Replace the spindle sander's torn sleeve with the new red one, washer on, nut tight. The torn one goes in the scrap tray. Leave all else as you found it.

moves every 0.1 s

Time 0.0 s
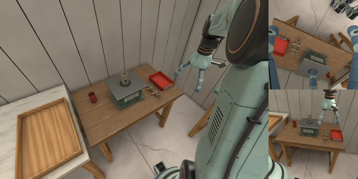C547 R575605368500600500414500450142t500418647i571541647m429541647e549515290

hold
B504498500
B515493500
B528486500
B540480500
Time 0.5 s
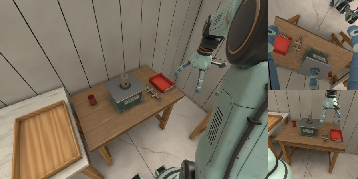C547 R575604368500600501414500450142t500418647i571541647m429541647e549515288

B547476500
B550474500
B547476500
B541480500
B530485500
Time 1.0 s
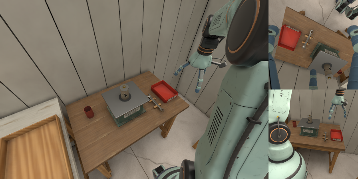C547 R575605368500600500414500449142t500418647i571541647m429541647e549515287

B515492500
hold
hold
hold
hold
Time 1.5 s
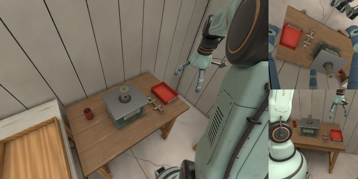C547 R575604368500600500414500449142t500418647i571541647m429541647e549515290

hold
hold
hold
hold
hold
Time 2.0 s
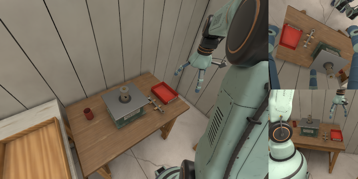C547 R575605368500600500414500449142t500418647i571541647m429541647e549515290

hold
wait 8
R492503502500508500500t500512500i490494500m510494500
R482507504500518500500
R473510505500530500500t500511500i491495500m509495500
R468511506500540500500t500507499i491495499m509495499
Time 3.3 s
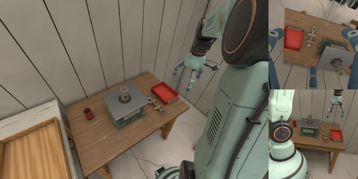C547 R568607370500600500403500474124t500430647i561535647m439535647e547516290

R464512507500547500500t500506500i491495500m509495500
R463512508500550500500t500505500i491495500m509495500
R464511508500551501500t500506500i490494500m510494500
R464511508501551501500t500507500i490494500m510494500
R464511507500550500500t500508500i490494500m510494500
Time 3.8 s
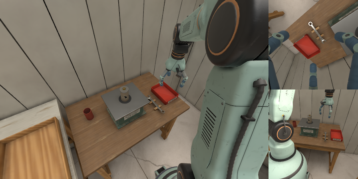C547 R550613373500600500416500554101t500438647i549528647m451528647e543517293

R463511507500551500500t500508500i490494499m510494499
R463510508501551501500t500508500i490494495m510494495
R464510507501551501500t500508500i490494491m510494491
R464510507500551501500t500508500i488493487m512494487
R463510508500551501500t500511495i490494490m510494490
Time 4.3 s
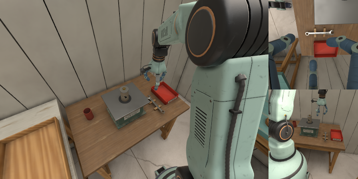C547 R527619377500600500507500600064t500451647i531518639m469518639e537520299

R463510508500551500500t500512492i490495494m510495494
R463510507500551500500t500512489i492495498m508495498
R464510507501550501500t500513490i495497500m505497500
R464509508501551501500t500510493i496498500m504498500
R463509508500551500500t500508497i498499500m502499500
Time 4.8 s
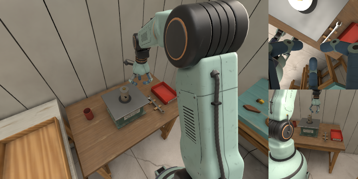C547 R507625381500600500586500551035t500471634i521512633m479512633e530525306

R463510508500550500500t500505499
R463510507501548500500t500504500
R465510507501545500500t500494501i497498498m503498498
R471509506500535501500t500502500i500500499m500500499
R479507504500524501500i501500500m499500500
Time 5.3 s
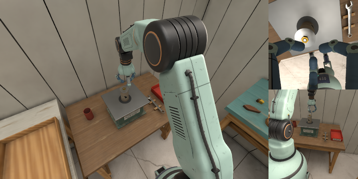C547 R488630385500600499595500470030t500472634i518510632m482510632e521533313

R490503502501512500500m499501501
R497501501
R500500500
hold
R500501499
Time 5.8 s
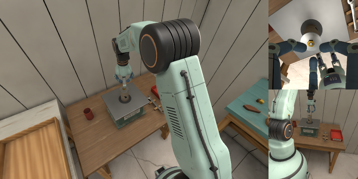C547 R485631385500600500592500460029t500477633i520511632m481511633e520534313

R498506498500503501500
R497513496500506501500
R497520496500506500500
R498523497500505500500
R499518498
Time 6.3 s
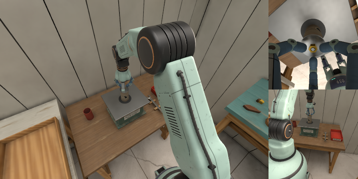C547 R484640384500600500588500452029t500477633i520511632m481511633e518536315

R499511500500501500500
R500505500
hold
hold
Rt500505500i496498500m504497500
hold
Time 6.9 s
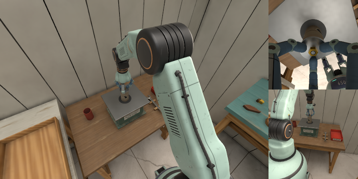C547 R484642384500600500587500451028t500478633i519511632m481511633e518537316

Ri496498500m504497500
Rt500504500i496498500m505497500
Rt500504500i496498500
Rt500504500i496498500m505498500
Rt500502500i496498500m505497500
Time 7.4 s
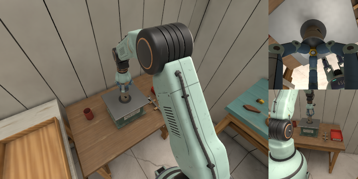C547 R484642384500600500587500451014t500485633i514508633m488507633e518537316

Rt500501498i497498498m503498498
Rt500505495i492495493m508495493
Rt500510493i487493489m513493489
R500500501500496500500t500510493i487493489m513492488
R500499501500478500500i487493491m513493490
R500499500500459500500t500509495
